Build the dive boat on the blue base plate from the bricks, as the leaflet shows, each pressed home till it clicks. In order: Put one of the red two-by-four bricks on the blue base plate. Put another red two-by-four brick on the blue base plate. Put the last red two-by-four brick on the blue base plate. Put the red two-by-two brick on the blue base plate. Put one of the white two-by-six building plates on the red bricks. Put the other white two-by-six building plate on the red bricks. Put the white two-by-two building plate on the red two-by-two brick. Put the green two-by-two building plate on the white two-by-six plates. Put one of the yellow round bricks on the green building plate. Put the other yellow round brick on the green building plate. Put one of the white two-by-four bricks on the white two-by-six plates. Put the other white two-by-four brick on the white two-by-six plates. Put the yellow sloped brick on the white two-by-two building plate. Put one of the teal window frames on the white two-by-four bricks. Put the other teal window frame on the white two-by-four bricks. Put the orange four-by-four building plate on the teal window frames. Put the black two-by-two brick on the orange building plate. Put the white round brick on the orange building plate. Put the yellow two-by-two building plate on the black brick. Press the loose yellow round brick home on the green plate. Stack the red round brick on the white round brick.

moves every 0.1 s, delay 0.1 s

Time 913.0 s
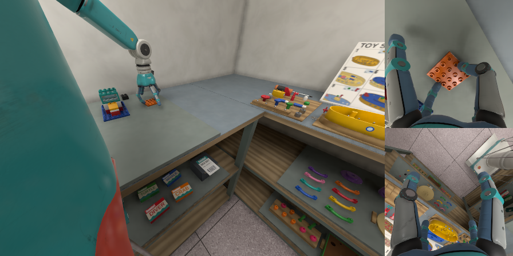C534 R631493215499600500438500578126t500427623i572500623m500572623r428500623e614462148 L449562398500600500574500567047t500530622i591500613m500469623r408500612e418466347 E552534

L500492500t500493498i495500504m500513496
L499481499500495500500i496500503m500514495r504500502
L498468498500487500500t500492497m500515495r504500502
L495459497500479500500i499500501r505500503
L491457494500473500500m500514495r506500503
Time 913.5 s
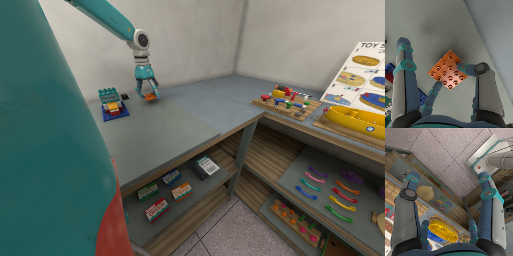C534 R631493215499600500438500578126t500427623i572500623m500572623r428500623e614462148 L448550397500600500561500579044t500529622i585500617m500472623r416500617e415459344 E552534

L486460491500470500500
L481466487500469499500t500492498i499500500m500512496r505500503
L477474484500469499500r505500502
L473482482499469500500t500493498
L469488480499468500500m500511496
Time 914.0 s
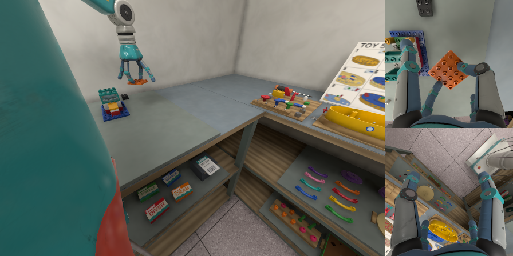C534 R631493215499600500438500578126t500427623i572500623m500572623r428500623e614462148 L439535391500600500515500599043t500529623i582500619m500472623r423500621e406449336 E552534

L467494479500468500500t500494498m500509497
L466497477500469500500t500495498m500508497
L464498476500470499500
L465500477500473499500m500507498
L471503481500480500500m500508497
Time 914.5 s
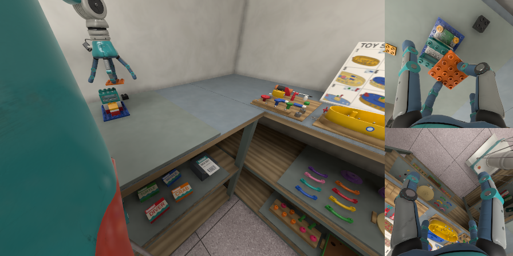C534 R631493215499600500438500578126t500427623i572500623m500572623r428500623e614462148 L421533379500600500458500591044t500529623i581500620m500472622r425500622e398439325 E552534

L481506488500488500500t500493498m500510497
L491509495499494500500m500511496
L498508499
L500504500
hold
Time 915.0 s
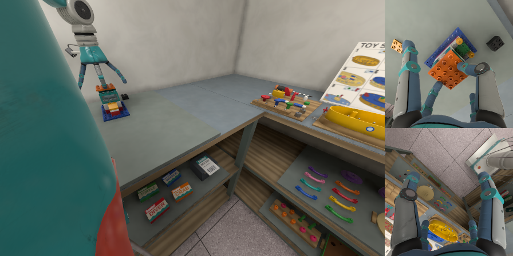C534 R631493215499600500438500578126t500427623i572500623m500572623r428500623e614462148 L415537375500600499444501583044t500530623i581500620m500472622r425500622e397437321 E552534

hold
L502501498503501502500
L505502498504502503500
L504501498
L501501499501500500500
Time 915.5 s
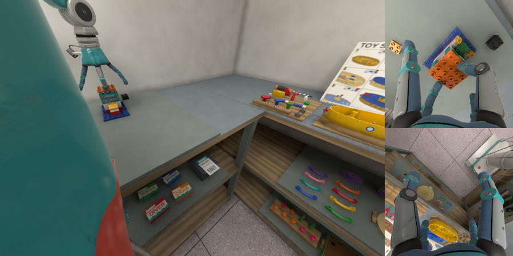C534 R631493215499600500438500578126t500427623i572500623m500572623r428500623e614462148 L416537374497600503445496584044t500530623i581500620m500472622r425500622e397436321 E552534

L500502500
L499502499
L499501499
L499501499
hold
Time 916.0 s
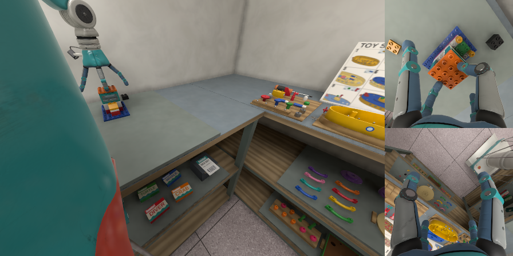C534 R631493215499600500438500578126t500427623i572500623m500572623r428500623e614462148 L416538374498600503445496583044t500530623i581500620m500472622r425500622e397437322 E552534

hold
L499504499
L500507499
L500509499t500491497m500511496
L500511499t500489496m500514495
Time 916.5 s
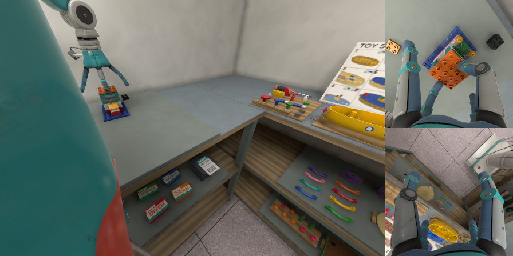C534 R631493215499600500438500578126t500427623i572500623m500572623r428500623e614462149 L416539375498600504445495583044t500530623i581500620m500473621r425500622e397437322 E552534

L500513499t500485495m500519493
L500514498t500482493m500523490
Lt500480493m500524490
L500513499t500480492m500524490
hold
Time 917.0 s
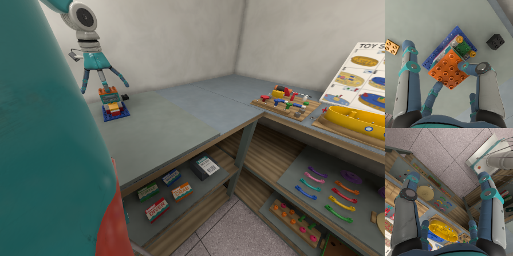C534 R631493215499600500438500578126t500427623i572500623m500572623r428500623e614462149 L416540375497600505445495583044t500531622i581500620m500473620r425500622e398437323 E552534

hold
L500509499
L500505499e498504501
L500501500
L500498500
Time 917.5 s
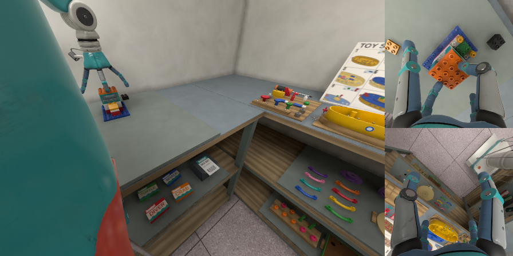C534 R631493215499600500438500578126t500427623i572500623m500572623r428500623e614462148 L416540374498600504445496583044t500531622i581500620m500473621r425500622e397438322 E552534

L500497499t500486495m500516494r494500498
Lt500499500i508500494m500501500r485500492
Lt500508501i513500491m500490501r485500491
Lt500510501i513500491m500487501r485500489
Lt500510501
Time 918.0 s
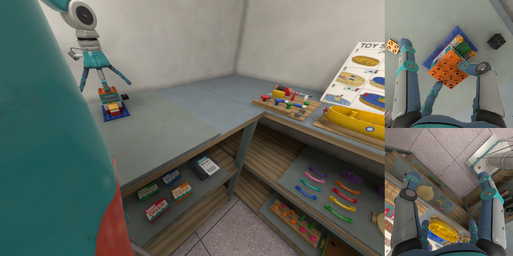C534 R631493215499600500438500578126t500427623i572500623m500572623r428500623e614462148 L416539374498600503445496583055t500536623i589500615m500467622r410500613e397437322 E552534

Lt500505500i504500497m500494501
Lt500501500i504500496
L499498500t500499500
L499493500
L500487501500502500500t500496500m500504500
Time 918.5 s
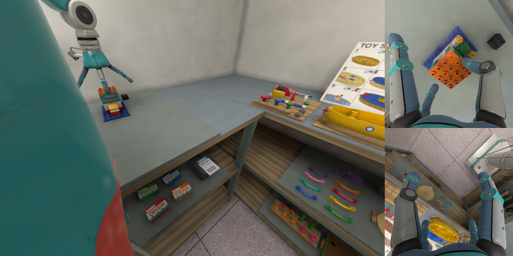C534 R631493215499600500438500578126t500427623i572500623m500572623r428500623e614462148 L416538374498600503445496583065t500539623i593500612m500461623r404500609e397437321 E552534

L500483504500512500500t500489500m500511500
L499484508500522500500t500495499i503500497m500508498r500500501
L498489512500529500500t500498500i504500496m500503500r499500500
L498495514499532500500t500499500m500502500
L498499514499533501500t500490498i503500498m500513497r503500502
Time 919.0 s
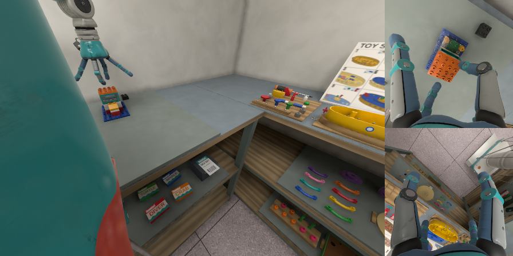C534 R631493215499600500438500578126t500427623i572500623m500572623r428500623e614462148 L416532378499600504476496597051t500533623i592500612m500468623r403500608e396436320 E552534

L498500513500533501500t500497500i504500496m500503500r501500500
L498501513500534500500t500496499i503500497m500506499
L498501512500534500500t500490497i499500500m500514495r499500499
L498501512500533500500t500500501i502500499m500498501r497500497
L498500512500533501500
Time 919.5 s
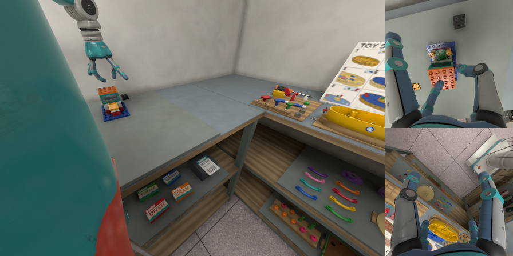C534 R631493215499600500438500578126t500427623i572500623m500572623r428500623e614462148 L415533386502600503542497591027t500522621i594500610m500482620r408500612e398441325 E552534

L499501511499533501500r494500495
L499501511499533501500
L499501511500533500500t500501500r497500497
L498500511500533500500r498500498
L498500511500534501500m500499500
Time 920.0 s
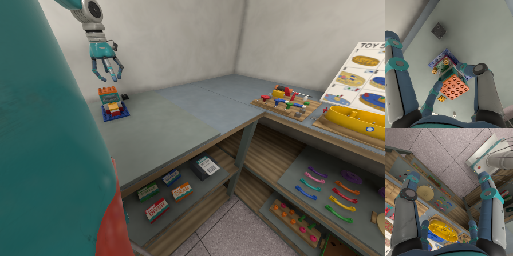C534 R631493215499600500438500578126t500427623i572500623m500572623r428500623e614462148 L415534392502600501587498550041t500528623i596500608m500473623r406500610e400445330 E552534

L498500511500534501500r497500497
L499501511500533501500
L499501511500533501500
L498501512500533501500r498500498
L498501512500533501500
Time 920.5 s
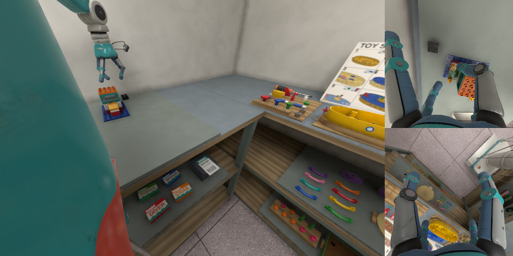C534 R631493215499600500438500578126t500427623i572500623m500572623r428500623e614462148 L414535398501600500600499496042t500528623i596500608m500472623r406500610e403448333 E552534

L498500513500533501500
L498500513500534500500
L498501514500534500500
L498501515500532501500
L499501514500528501500r498500498e514509511
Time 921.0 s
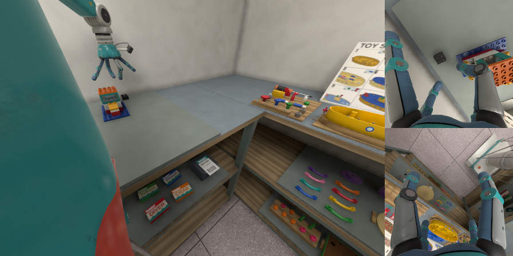C534 R631493215499600500438500578126t500427623i572500623m500572623r428500623e614462148 L413536405501600499579499439042t500528623i596500608m500472623r406500611e408453338 E552534

L499501512501523501500e512507510
L500499507501513500500
hold
Lr498500498
L499499500500500500500
